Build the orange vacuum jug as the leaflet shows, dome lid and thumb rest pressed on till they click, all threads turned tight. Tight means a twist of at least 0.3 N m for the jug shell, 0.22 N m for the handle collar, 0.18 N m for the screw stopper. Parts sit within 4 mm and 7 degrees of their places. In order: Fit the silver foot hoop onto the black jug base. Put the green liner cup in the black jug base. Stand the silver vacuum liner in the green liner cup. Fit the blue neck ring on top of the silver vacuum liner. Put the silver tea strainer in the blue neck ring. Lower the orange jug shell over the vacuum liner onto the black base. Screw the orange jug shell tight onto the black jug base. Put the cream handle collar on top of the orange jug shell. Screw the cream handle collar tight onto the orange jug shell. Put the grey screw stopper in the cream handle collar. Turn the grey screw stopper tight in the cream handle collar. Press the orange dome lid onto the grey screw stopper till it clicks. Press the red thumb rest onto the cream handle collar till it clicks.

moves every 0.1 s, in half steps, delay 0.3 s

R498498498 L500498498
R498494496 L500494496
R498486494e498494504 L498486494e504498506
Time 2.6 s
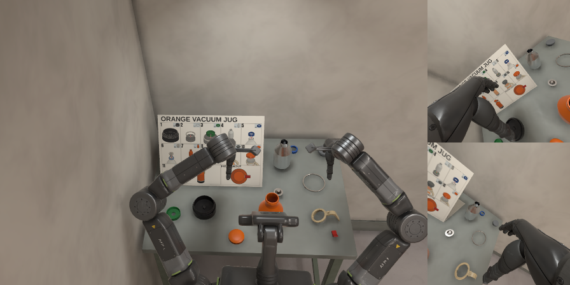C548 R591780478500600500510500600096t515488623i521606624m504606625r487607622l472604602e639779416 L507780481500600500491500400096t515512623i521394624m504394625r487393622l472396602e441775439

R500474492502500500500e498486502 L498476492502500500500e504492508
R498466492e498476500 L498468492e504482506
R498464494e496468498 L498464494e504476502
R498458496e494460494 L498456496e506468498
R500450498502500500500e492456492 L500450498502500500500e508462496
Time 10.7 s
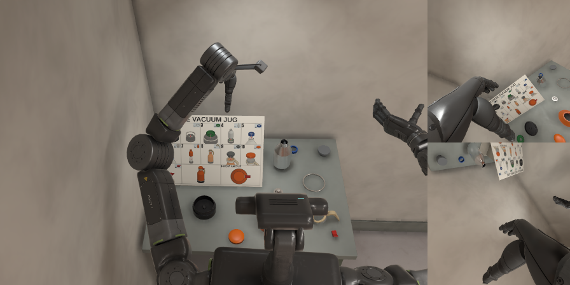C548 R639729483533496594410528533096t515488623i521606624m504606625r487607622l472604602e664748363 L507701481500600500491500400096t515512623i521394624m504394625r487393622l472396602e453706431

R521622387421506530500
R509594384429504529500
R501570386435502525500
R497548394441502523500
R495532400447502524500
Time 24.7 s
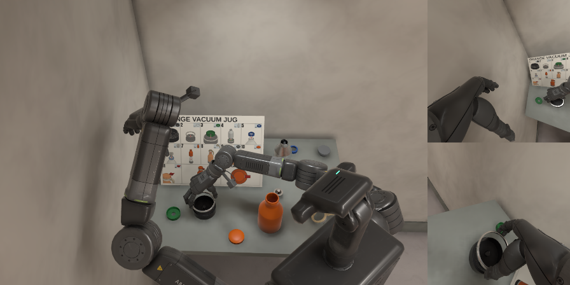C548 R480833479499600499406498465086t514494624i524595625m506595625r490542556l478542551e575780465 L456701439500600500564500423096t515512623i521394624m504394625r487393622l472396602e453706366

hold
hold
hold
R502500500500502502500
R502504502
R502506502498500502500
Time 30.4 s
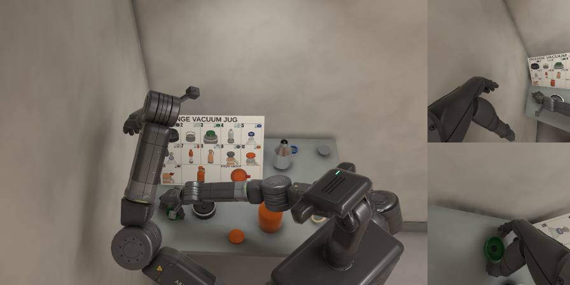C548 R451846476499600501418499557077t515505624i524603625m506590625r490540566l479539560e545774444 L455701439500600500564500423096t515512623i521394624m504394625r487393622l472396602e453706366

Rt500504500m500495500
Rt500504500m500495500
Rm500495500
Rt500503500m500495500
Rt500501500i500499501m500499500
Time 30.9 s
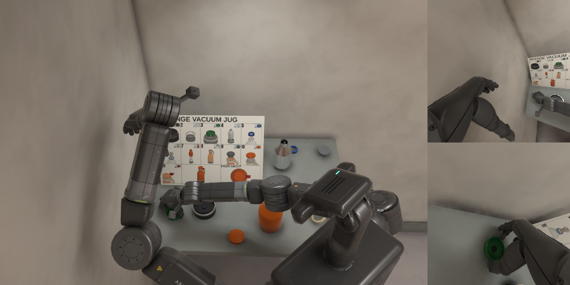C548 R451846476499600501418499557067t515511624i524604625m506583625r490540566l479539560e545774444 L455701439500600500564500423096t515512623i521394624m504394625r487393622l472396602e453706366

Rt500506499i500496501m500498499r500500498l500500498
Rt500511499i500494502m500496499r500500497
Rl501500497
Ri500498500m500493499r500500497l501501497
Rm500492498r500500497
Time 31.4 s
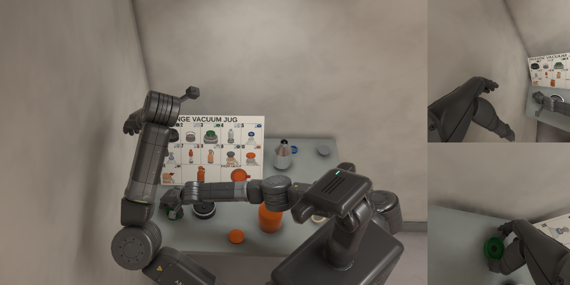C548 R451846476499600501418499557063t516513624i524601626m506580625r490540566l479539559e545774444 L455701439500600500564500423096t515512623i521394624m504394625r487393622l472396602e453706366

Rl500500498
Rt499509499m500491498r500500497l500500498
Ri500499500l500500498
hold
Rr500501498l500501498
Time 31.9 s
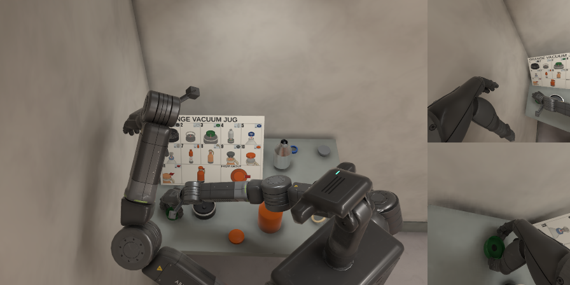C548 R451846476499600501418499557058t516515624i523596627m506581625r490540561l479540555e545774444 L455701439500600500564500423096t515512623i521394624m504394625r487393622l472396602e453706366

hold
hold
Rr499501499l500501499
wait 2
Rt500505500m500496500
Rt501500500m500499500r501500500l500499500
Rt500499500i500501500m500501500
Rt500498500i500502500m500502500
Rt499498500i500503500m500502500
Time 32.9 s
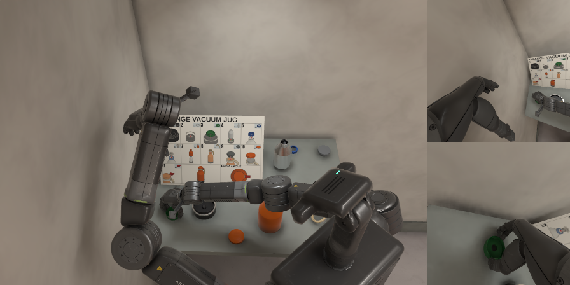C548 R451846476499600501418499557057t515515624i523595627m506581625r490541557l478541551e545774444 L455701439500600500564500423096t515512623i521394624m504394625r487393622l472396602e453706366

Rt500497500i500503500m500503500
Rt500495500i500502500m500505500r500499502l501500501
Rt500491500i500502499m500507500r499500504l500500503
Rr499499503l500499503
Ri500501499r499501505l500499506
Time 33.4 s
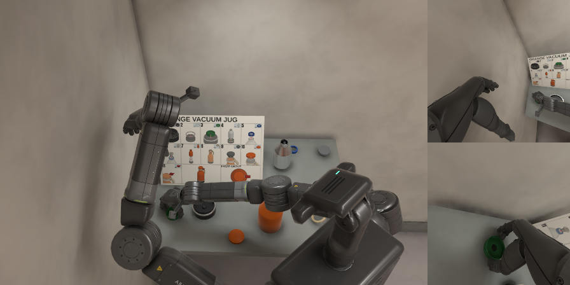C548 R451846476499600501418499557062t516513624i524598627m507583625r491541557l478541552e545774444 L455701439500600500564500423096t515512623i521394624m504394625r487393622l472396602e453706366

Ri500499500r500500504l501499504
Ri500498500l501499504
Ri500497500r500500502l501500502
Ri500496500r500500502
Ri500496500
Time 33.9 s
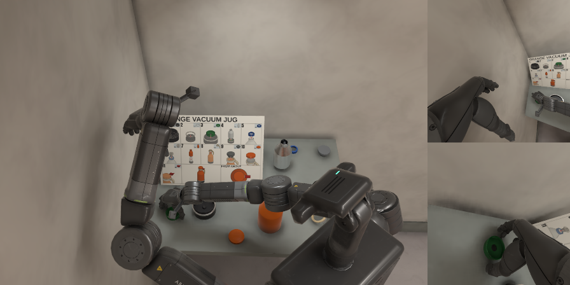C548 R451846476499600501418499557076t515504624i524599626m507590625r490541563l478539557e545774444 L455701439500600500564500423096t515512623i521394624m504394625r487393622l472396602e453706366

Rt499505500m500495500r500499501
Ri500497500
Ri500497500m500495500
Rt500504500m500495500
Rt500504500i500497500m500495500
Ri500497500m500495500
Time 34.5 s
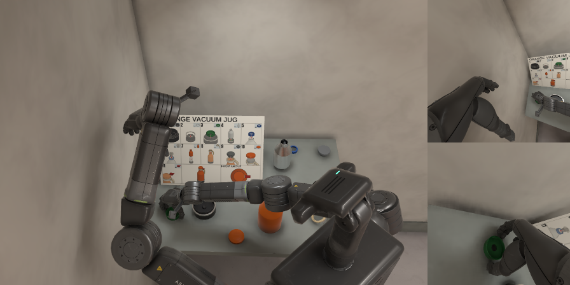C548 R451846476499600501418499557067t515507624i523593626m507586625r490540566l479539559e545774444 L455701439500600500564500423096t515512623i521394624m504394625r487393622l472396602e453706366

Rt500504500m500495500
Rt500504500i500497500m500495500
Ri500497500m500495500
Rt500499500m500500499
Ri500497500m500501500
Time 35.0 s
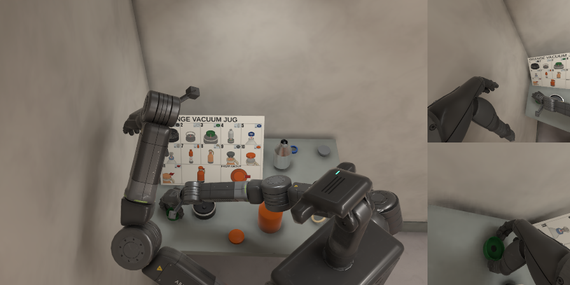C548 R451846476499600501418499557057t515512624i523589626m506579625r490540566l479539559e545774444 L455701439500600500564500423096t515512623i521394624m504394625r487393622l472396602e453706366

Rt500499500i500497500
Ri500497500
Ri500496500
hold
Ri500496500
Ri500495500
hold
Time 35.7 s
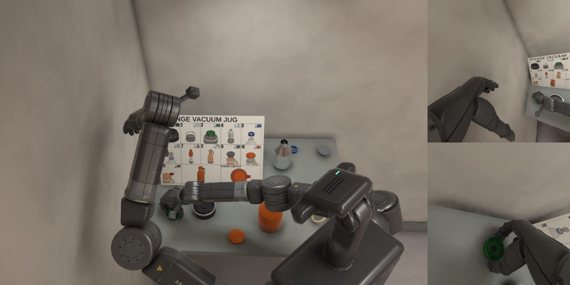C548 R451846476499600501418499557055t515511625i523582626m507580626r490540566l479539559e545774444 L455701439500600500564500423096t515512623i521394624m504394625r487393622l472396602e453706366

Ri500499500m500499500
Rt500506499i500499499m500497499
Rt501511499i500497499m500495499r500500497l500500498
Rt501513499i500494499m500494499
Rt501511499r500500497l501500497
Rt501512499i499492499m500493499r500500497
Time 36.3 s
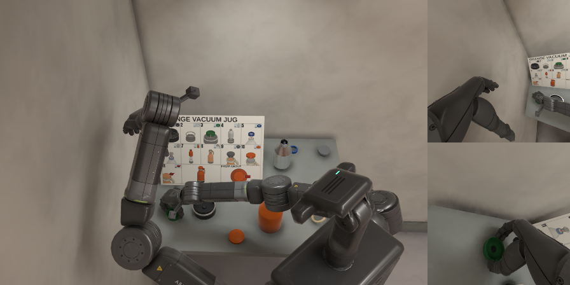C548 R451846476499600501418499557052t515512624i523579625m507578625r490540566l479539559e545774444 L455701439500600500564500423096t515512623i521394624m504394625r487393622l472396602e453706366

Rr500500497l501501498
Rr500500497l500500498
Rr500500497l500500498
R504480500500498500500
R506450500500494500500t500512499r500501497l500501498e522484541
R522428503500482500500e547478570
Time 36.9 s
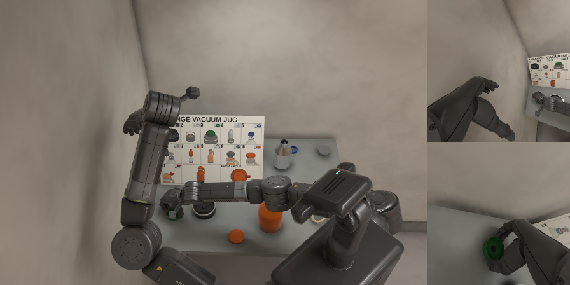C548 R451846476499600501418499557050t515513624i524578625m507577625r490540561l479540555e545774444 L455701439500600500564500423096t515512623i521394624m504394625r487393622l472396602e453706366

R548424508500460500500e576480590
R572436511500444500500r500501499l500501498
R583454514498436500500
R588474512498438500500
R587490514498440500500r499501499
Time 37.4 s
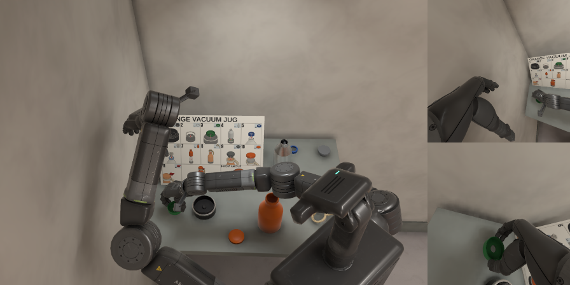C548 R455834477499600501411498545050t515512624i524578625m507577625r490541557l479541552e555770457 L455701439500600500564500423096t515512623i521394624m504394625r487393622l472396602e453706366

R578504512500448500500
R560514509500460500500
R540516506498476500500
R518508503498490500500
R506500500
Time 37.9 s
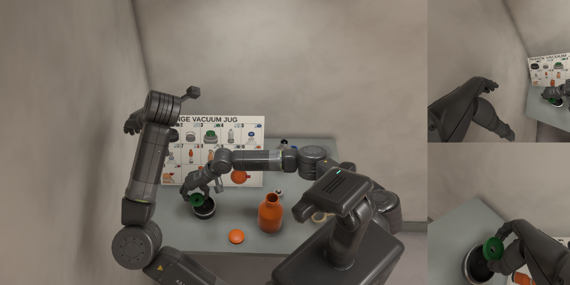C548 R476828480498600501400498494050t515512624i524578625m507577625r490542556l478541551e577770471 L456701439500600500564500423096t515512623i521394624m504394625r487393622l472396602e453706366

R502498498
hold
hold
hold
hold
R500500498
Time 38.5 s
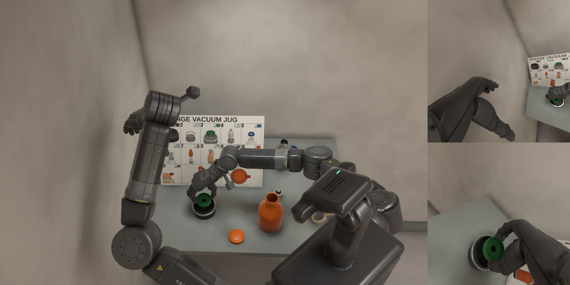C548 R481831481498600500402498483050t515512624i524578625m507577625r490542556l478541551e580772471 L455701439500600500564500423096t515512623i521394624m504394625r487393622l472396602e453706366

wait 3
R502500498
R502504498
R502506498
R502508498
R500508498502500500500
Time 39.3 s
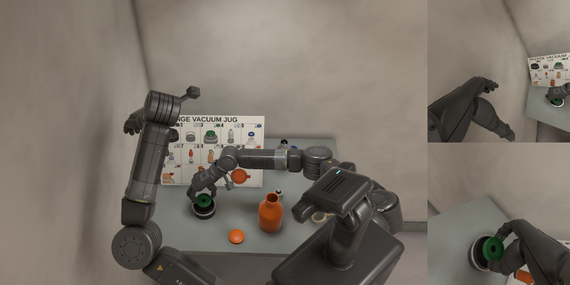C548 R481831481498600500402498483050t515512624i524578625m507577625r490542556l478541551e580772471 L456701439500600500564500423096t515512623i521394624m504394625r487393622l472396602e453706366

R500508498
R500508498
R502508498
R502506498
R502506500
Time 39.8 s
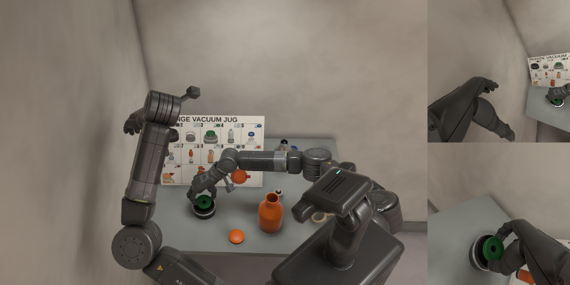C548 R481834481499600501402499483050t515512624i524578625m507577625r490542556l478541551e580773470 L455701439500600500564500423096t515512623i521394624m504394625r487393622l472396602e453706366

R500504498
hold
R502498498
hold
hold
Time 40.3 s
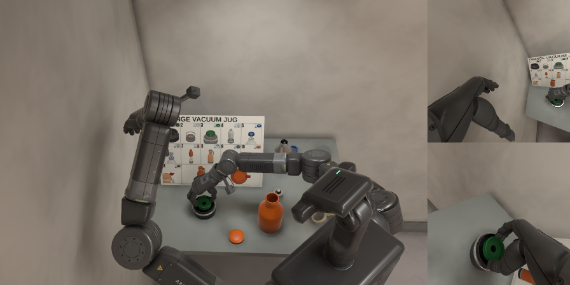C548 R481836481498600501402499483050t515512624i524578625m507577625r490542556l478541551e579774470 L456701439500600500564500423096t515512623i521394624m504394625r487393622l472396602e453706366

Rt500506500i500497500m500497499
R502498498500502500500t500501500i500499500m500499500
R502496498t500499500i500501500m500501500
R502492498500502500500t500499500i500502500m500502500
R502464500t500498500i500503500m500503500
R502434500502498500500t500497500i500503500m500503500e507466518
R504404502502500502500t500496500i500505500m500506500r500500503l500500502e513452527
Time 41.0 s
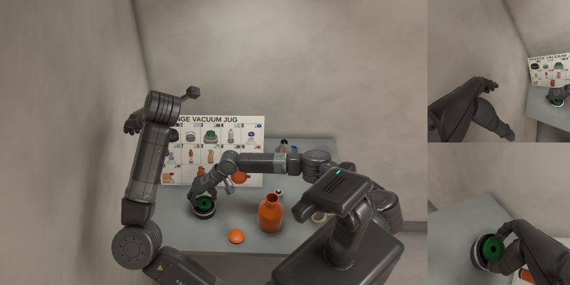C548 R481836481498600501401499484052t515511624i524578625m507578625r490542556l478541551e580774470 L455701439500600500564500423096t515512623i521394624m504394625r487393622l472396602e453706366

R514394507500506500500t500499500r500499504l500499503
R523388513498510500500r501497505l501498506
R533392520498510500500r500499506l500499503
R545398528500512498500
R555408533500512498500r500501503l500500502
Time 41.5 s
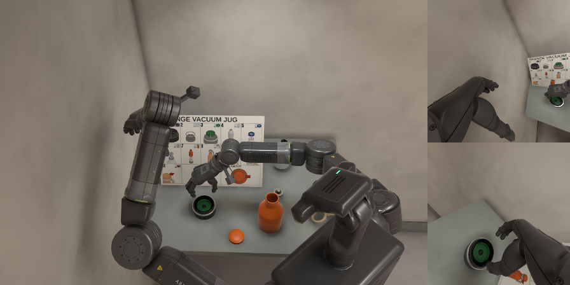C548 R482818482498600502401498485062t515507624i524584625m507584625r490542558l478541552e583765475 L455701439500600500564500423096t515512623i521394624m504394625r487393622l472396602e453706366

R566416539500512500500r500500502e557458519
R574424545498512500500r500500502e563460515
R582436552498514498500l500500502
R586446554500514498500r500500501
R590458556500516498500l501500501
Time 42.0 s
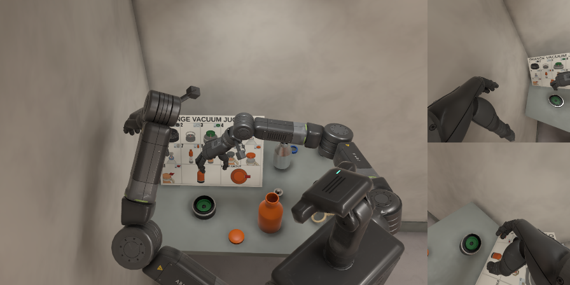C548 R494793490498600502400498496062t515508624i524585625m507585625r490541565l478540557e596754481 L455701439500600500564500423096t515512623i521394624m504394625r487393622l472396602e453706366

R590466554498514500500
R593476558498514500500l501499501
R593486558500514498500
R593496558500514498500e565490487
R595504558500514498500e563490485
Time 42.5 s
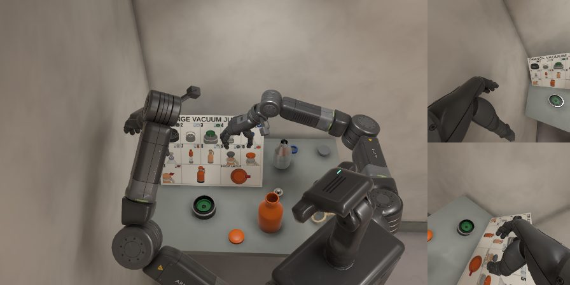C548 R515781503499600501400499508062t515508624i524585625m507585625r490540566l478540559e615748482 L456701439500600500564500423096t515512623i521394624m504394625r487393622l472396602e453706366

R591514558500514500500e557498483
R590526556500514500500e551502482
R588542554500512498500
R578554548500512498500
R564568539500510500500
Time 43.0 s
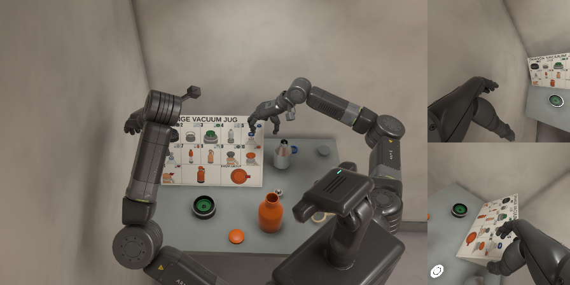C548 R542780520499600500402499522062t515508624i524585625m507585625r490540566l479539560e632746478 L456701439500600500564500423096t515512623i521394624m504394625r487393622l472396602e453706366

R549576528500508500500
R529570517500506498500
R512554507500506500500
R502530498
hold
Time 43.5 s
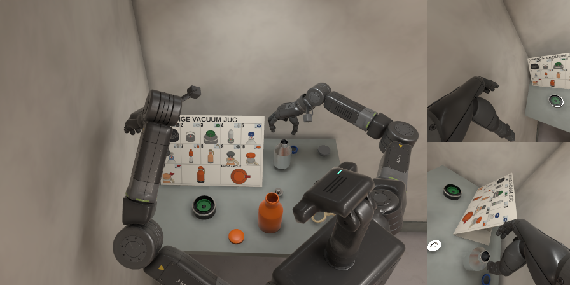C548 R562796533500600500405500532062t515508624i524585625m507585625r490540566l479539560e641749474 L456701439500600500564500423096t515512623i521394624m504394625r487393622l472396602e453706366

R500496496
hold
hold
hold
R498496496
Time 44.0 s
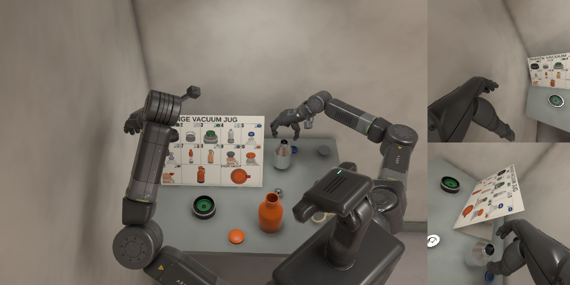C548 R563804534500600500406500534062t515508624i524585625m507585625r490540566l479539560e641752473 L456701439500600500564500423096t515512623i521394624m504394625r487393622l472396602e453706366

R496496496
hold
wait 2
R500518496t500505500i500495500m500495500
R502538496
R502544496i500495500m500495500
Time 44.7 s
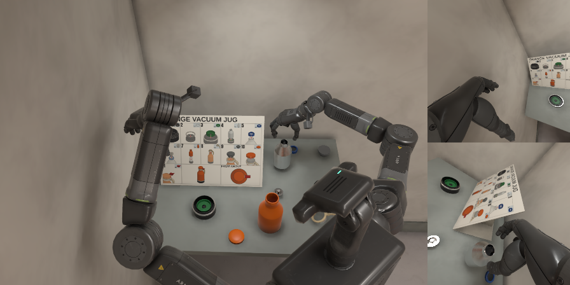C548 R563804534500600500406500534062t515508624i524585625m507585625r490540566l479539560e641752473 L456701439500600500564500423096t515512623i521394624m504394625r487393622l472396602e453706366

R500534498t500504500i500495500m500495500
R500520496t500504500i500495500m500495500
Rt500504500i500495500m500495500
Rt500504500i500495500m500495500
Rt500504500i500495500m500495500
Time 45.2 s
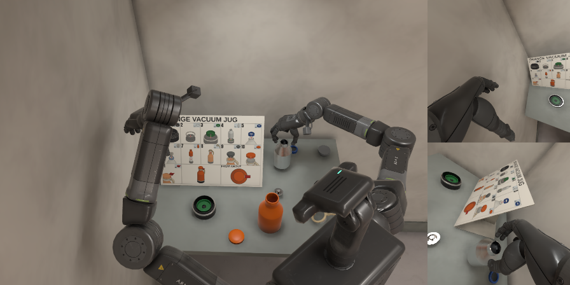C548 R563812534500600499406500534051t515513624i524579625m507579625r490540566l479539560e640754473 L456701439500600500564500423096t515512623i521394624m504394625r487393622l472396602e453706366

Rt500504500i500495500m500495500
Rt500504500i500495500m500495500
Rt500505500i500495500m500495500
Rt500505500i500495500m500495500
Rt500505500i500495500m500495500
